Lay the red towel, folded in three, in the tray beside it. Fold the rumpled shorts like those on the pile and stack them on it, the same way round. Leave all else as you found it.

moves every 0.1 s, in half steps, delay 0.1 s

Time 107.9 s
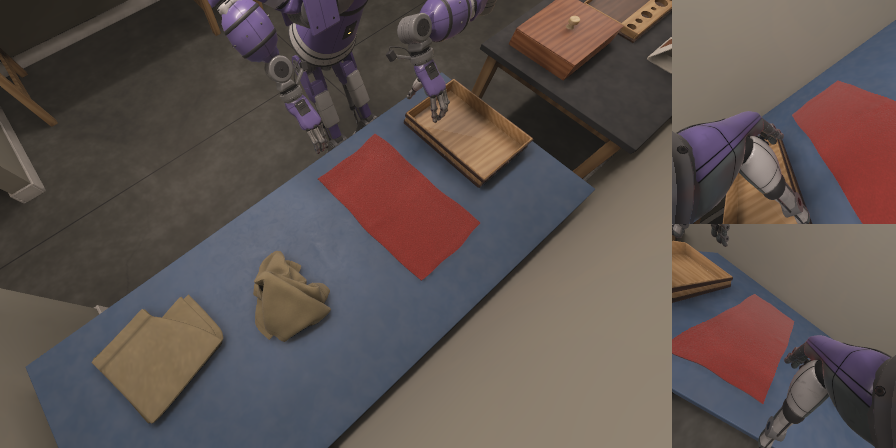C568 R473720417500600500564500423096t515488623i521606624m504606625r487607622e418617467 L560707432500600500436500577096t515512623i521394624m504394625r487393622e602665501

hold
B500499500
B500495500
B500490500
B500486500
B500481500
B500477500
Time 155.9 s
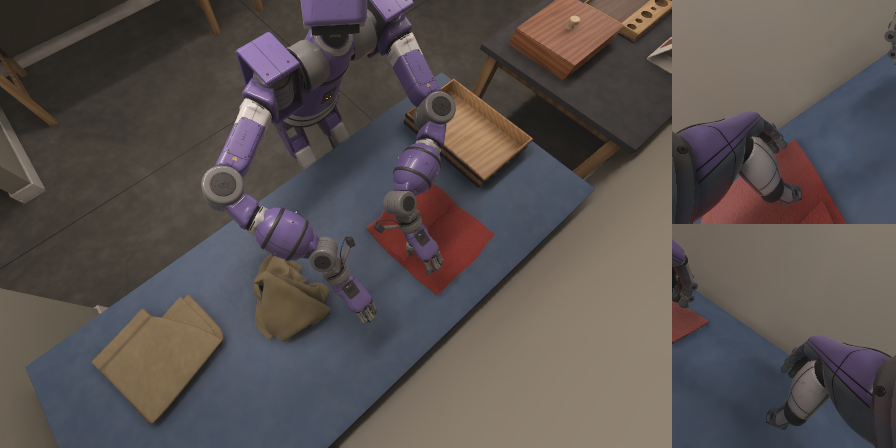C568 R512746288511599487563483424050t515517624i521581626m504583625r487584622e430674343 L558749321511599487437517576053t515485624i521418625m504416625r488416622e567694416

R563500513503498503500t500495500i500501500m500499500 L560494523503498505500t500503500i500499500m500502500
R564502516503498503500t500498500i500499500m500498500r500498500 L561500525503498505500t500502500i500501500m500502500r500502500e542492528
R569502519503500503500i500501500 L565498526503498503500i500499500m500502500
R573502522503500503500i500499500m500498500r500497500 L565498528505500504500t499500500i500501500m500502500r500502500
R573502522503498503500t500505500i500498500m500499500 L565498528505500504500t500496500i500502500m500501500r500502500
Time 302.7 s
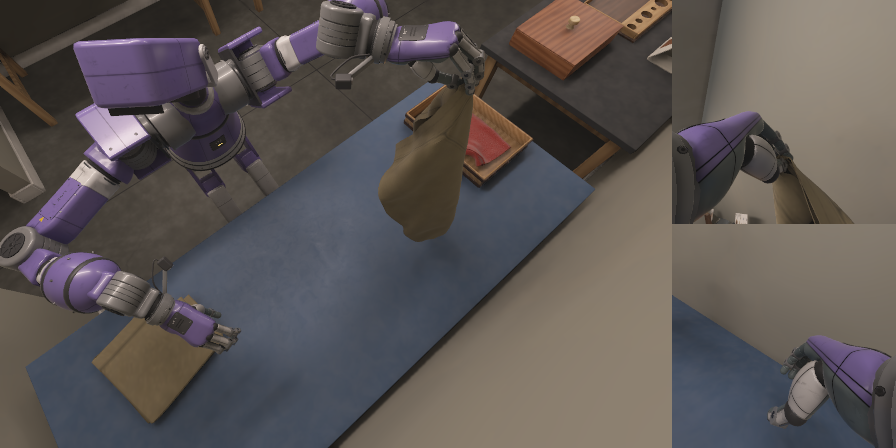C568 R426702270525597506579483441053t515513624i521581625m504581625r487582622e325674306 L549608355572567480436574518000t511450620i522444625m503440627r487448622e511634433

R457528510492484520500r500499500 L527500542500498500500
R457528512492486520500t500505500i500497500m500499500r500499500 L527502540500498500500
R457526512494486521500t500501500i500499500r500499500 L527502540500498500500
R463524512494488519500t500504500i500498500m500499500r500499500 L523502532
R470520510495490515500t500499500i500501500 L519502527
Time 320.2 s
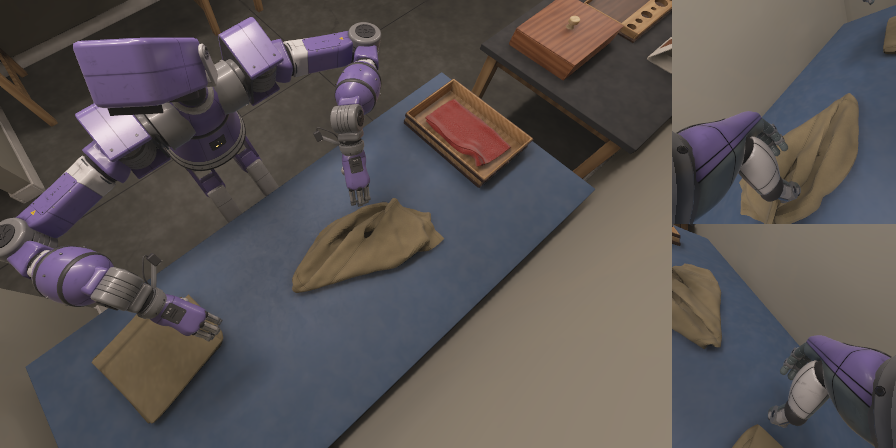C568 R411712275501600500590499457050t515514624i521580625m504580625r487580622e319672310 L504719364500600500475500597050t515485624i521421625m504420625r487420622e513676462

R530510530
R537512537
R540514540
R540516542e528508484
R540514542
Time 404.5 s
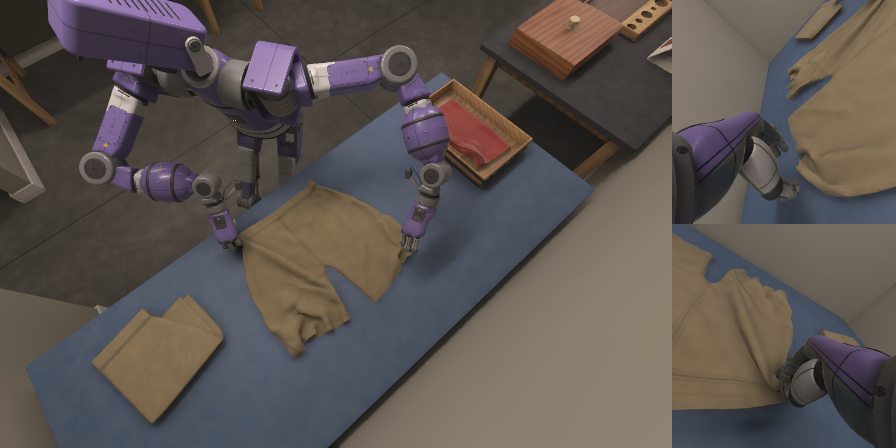C568 R409760343501600497524496403000t511550620i522555625m503559626r488550622e327702377 L551743335516597483557505582045t515483624i521423625m504423626r487422622e533665421

L511502491501502498500
L506500495
hold
hold
hold
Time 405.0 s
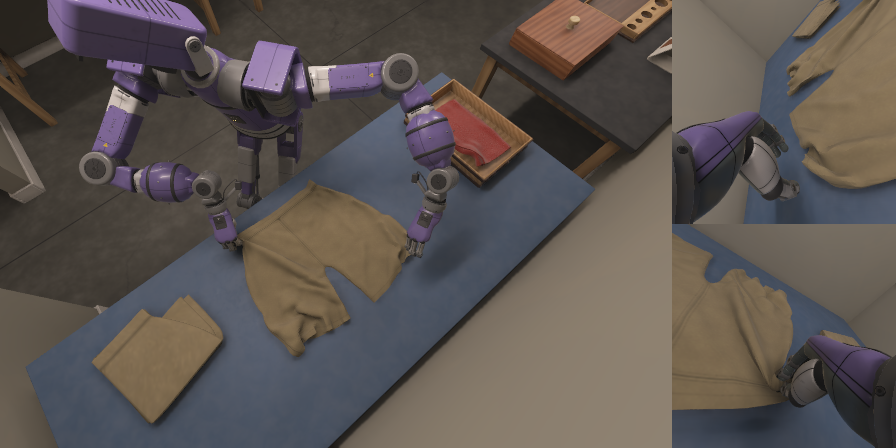C568 R409760343501600497524496403000t511550620i522555625m503559626r488550622e327702377 L554743334517597484558504581045t515483624i521423625m504423626r487422622e534665419

L500504500500502500500
L498510499500504500500
L496518499500506500500
L496528501500510500500
L496538501500514500500e502532486
L494544498500516500500
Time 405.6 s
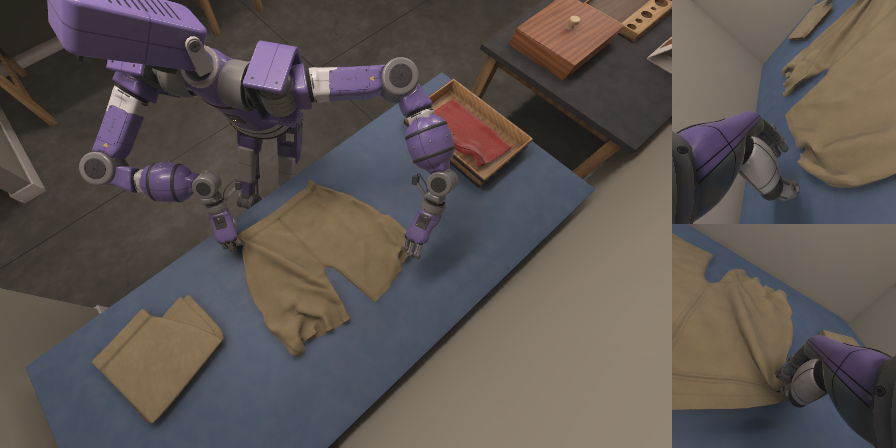C568 R409759343501600497524496403000t511550620i522555625m503559626r488550622e327702377 L553748334515597483563504578045t515483624i521423625m504423626r487422622e534670417

L495546496500516500500
L496546499500514500500
L497540497
L498532499e500524487
L498522499e499520496
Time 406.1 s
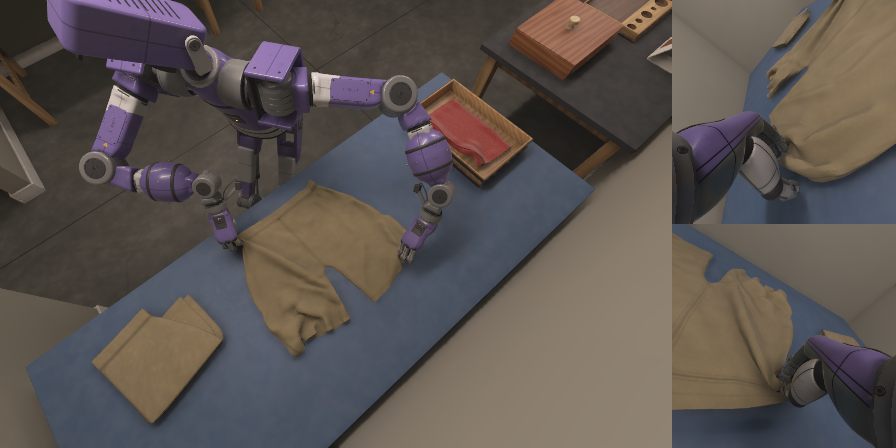C568 R409760343501600497524496403000t511550620i522555625m503559626r488550622e327702377 L552760333513597481571504570045t515483624i521423625m504423626r487422622e534677411

L500512500
hold
L500502500
hold
Lt500498500m500501500r500505500
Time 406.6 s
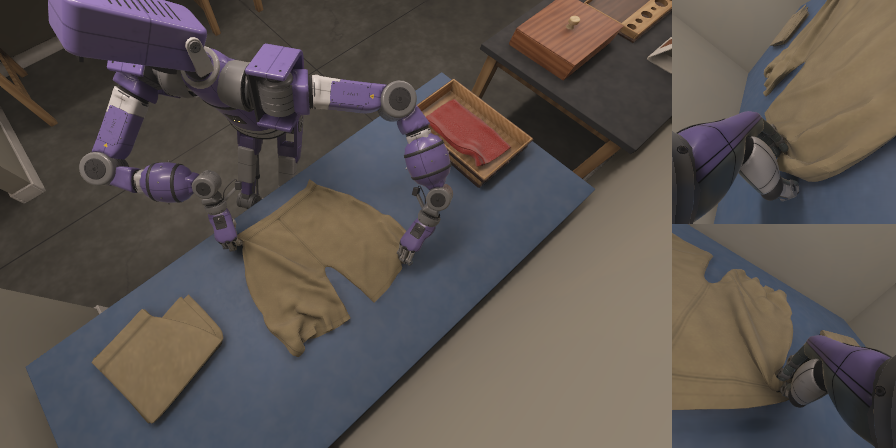C568 R409759343501600497524496403000t511550620i522555625m503559626r488550622e327702377 L551763333513597481571504570045t515483624i521423625m504423626r487422622e533678411

Lt501493499i500503500m500503499r500506500
Lt500497500i500504500m500503500r500503500
Lt501491498i500505499m500503499r500503500
Lt500501500i500501500m500501500r500499500
Lt500495500i500503500m500502500r500503500
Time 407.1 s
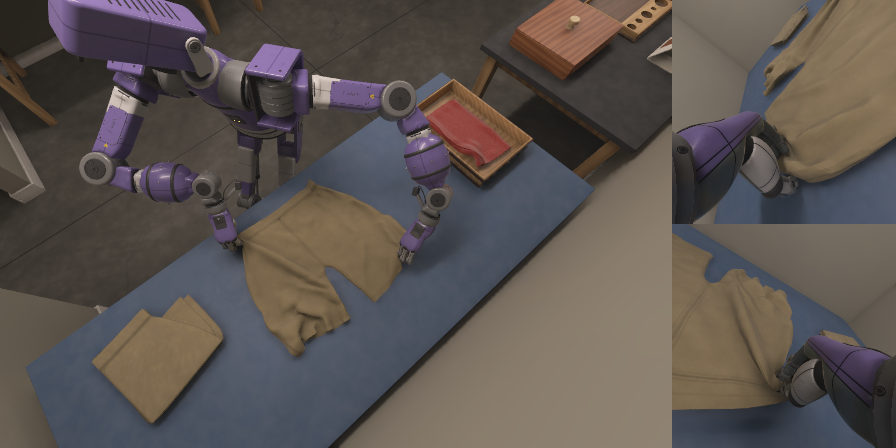C568 R409760343501600497524496403000t511550620i522555625m503559626r488550622e327702377 L551762333513597481571504570034t516476623i521428625m504427625r487428622e533678411

Lt501486497i500508499m500505499r500503500
Lt502474492i500515497m500509498r500504500
Lt503472489i499517495m500510497r500504500
Lt501485495i499510498m500507499r500505500
Lt500495500m500505500r500506500
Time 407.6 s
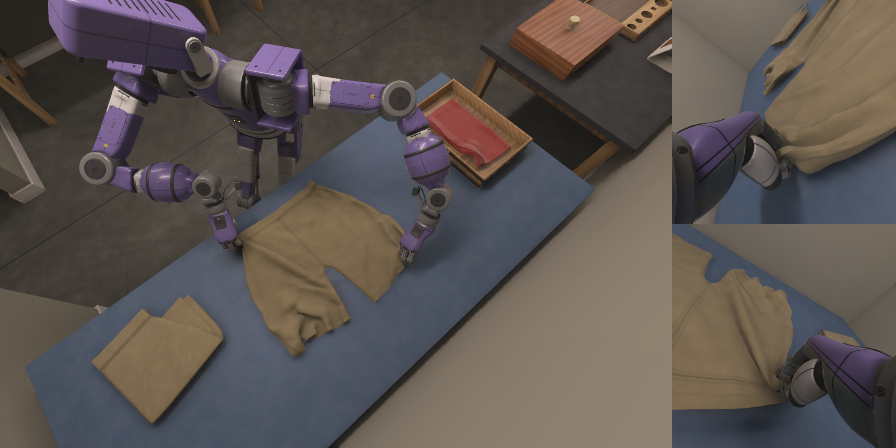C568 R409760343501600497524496403000t511550620i522555625m503559626r488550622e327702377 L551762333513597481571504570001t517454618i520440622m504437623r487433622e533678411

Lt500500502i500504500m500502501r500505500
Lt499501501m500502500r500505500
Lt499503502i501503500m500502500r500505500
Lt499504501i500501500
Lt499504502m500500501
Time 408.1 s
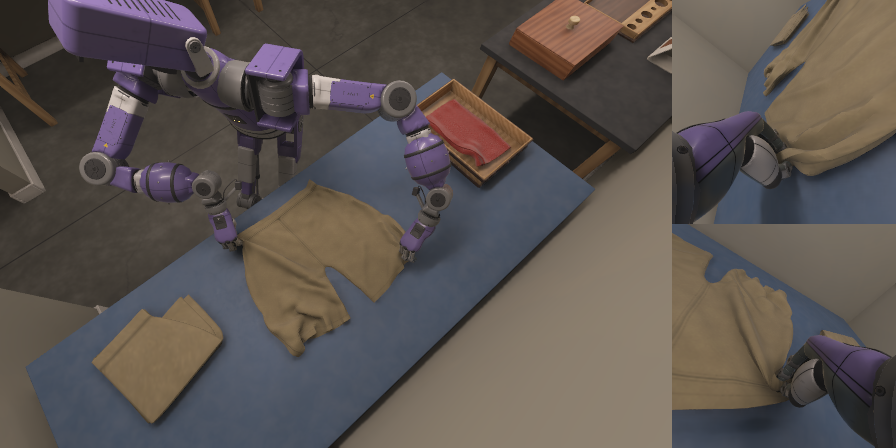C568 R409760343501600497524496403000t511550620i522555625m503559626r488550622e327702377 L551762333513597481571504570002t516458621i521442624m504440624r487441622e533678411

Lt500498500i500503500m500502500r500501500
Lt501492497i500505498m500503499r500501500
Lt502482492i500511496m500507498r500502500
Lt502481491i500512496m500507498
Lt503475487i499516494m500507497
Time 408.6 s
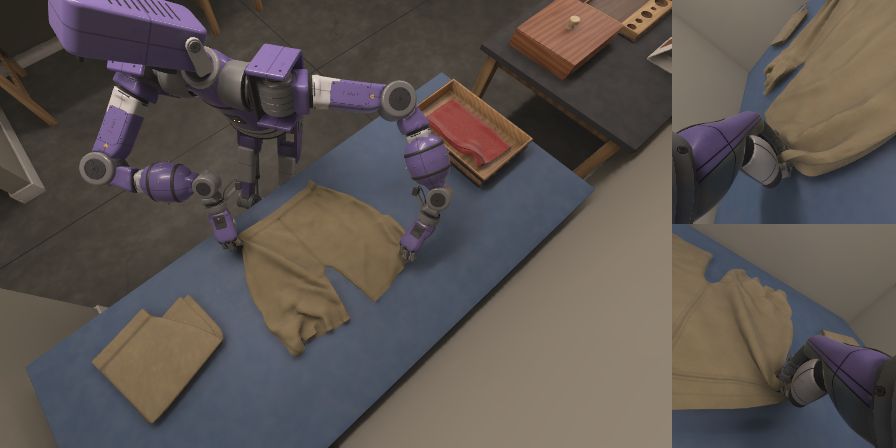C568 R409760343501600497524496403000t511550620i522555625m503559626r488550622e327702377 L551762333513597481571504570000t516457621i521443624m504443624r487444622e533678411

Lt504474486i499517493m501508497r500501500
Lt504473485i499518492m501509496r500502500
Lt504473485i498519492
Lt502473485r500502500
Lt503473485i496520491m500508497r500502500
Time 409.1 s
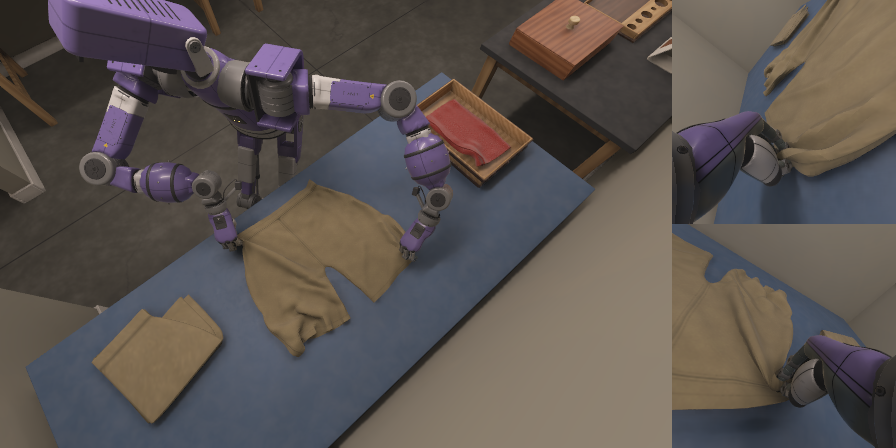C568 R409760343501600497524496403000t511550620i522555625m503559626r488550622e327702377 L551762333513597481571504570000t515454621i518442625m504445623r487446622e533678410

Li502522490
L500502500
Lm501509496r500501500
Li502523490
hold
hold
Lt503473484
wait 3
L501488503
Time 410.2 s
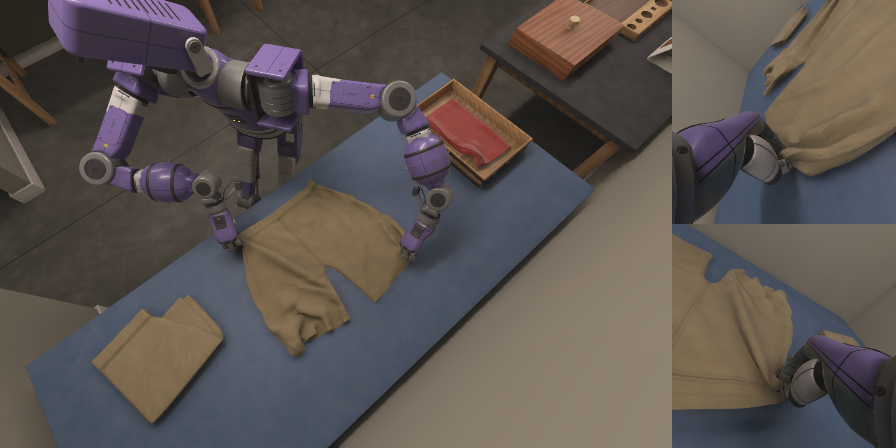C568 R409760343501600497524496403000t511550620i522555625m503559626r488550622e327702377 L551763333513597481571504570000t517453621i519442625m504446624r487448622e533678411

L501474504
L502462507
L503456509
L507454513500498500500
L510456516498494499500
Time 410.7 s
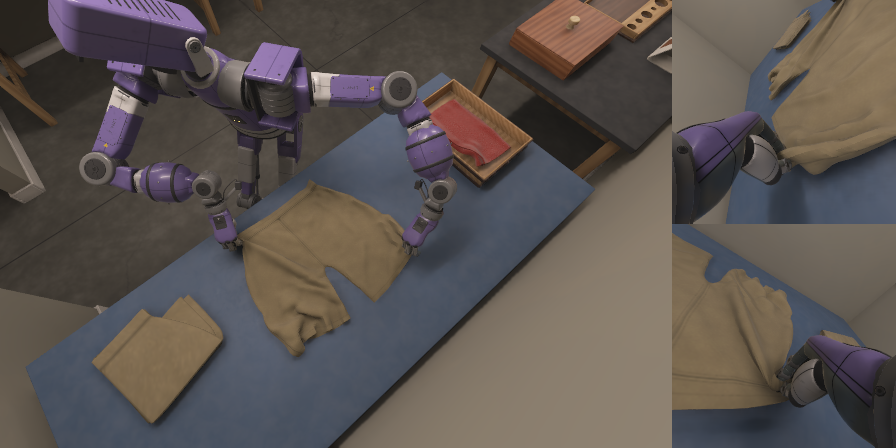C568 R409760343501600497524496403000t511550620i522555625m503559626r488550622e327702377 L553753335514597481570504571000t517453621i519442625m504446624r487448622e534674416

L513464519497494501500
L514474521497494501500
L515490519498494499500
L515502519498494499500
L515512519498494499500
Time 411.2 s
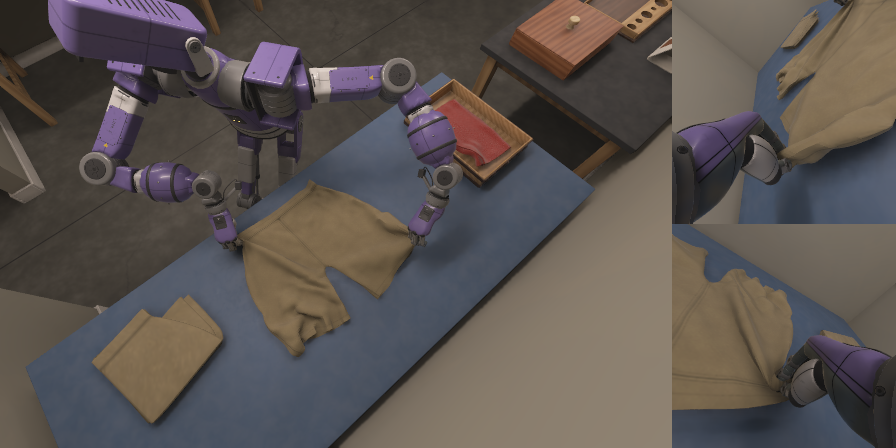C568 R409759343501600497524496403000t511550620i522555625m503559626r488550622e327702377 L556747340515597480567505574000t517453621i519442625m504446624r487448622e533672422

L516516517499492497500
L514518515499492497500
L512522514
L510524514501496498500
L507526511501496498500
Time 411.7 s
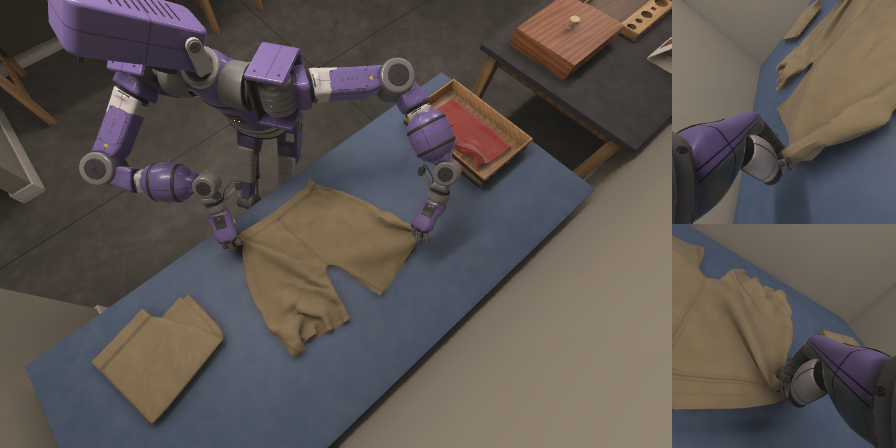C568 R409760343501600497524496403000t511550620i522555625m503559626r488550622e327702377 L560752344517596480562505578000t517453621i519442625m504446624r487448622e533674425

L505530510501496498500
Re500500500 L506530508501496498500e496528505
L506524506501496498500
L503518503
L501510503
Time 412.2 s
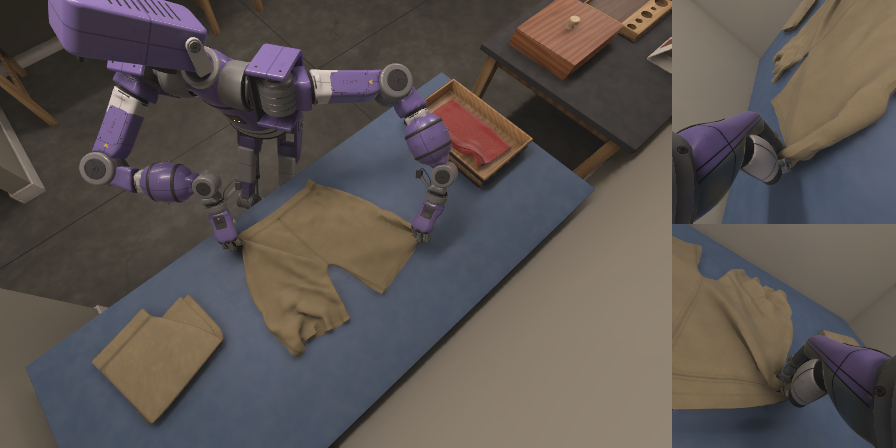C568 R409759343501600497524496403000t511550620i522555625m503559626r488550622e327702377 L562760346520596481559504580000t517453621i519442625m504446624r487448622e532680426

R500500500 L500504500501500498500
L500500500
hold
Lt503473485
L501502503t502481491i501518493m500506498r500499500
L503504505t499498499i502508497m500499500r500495500
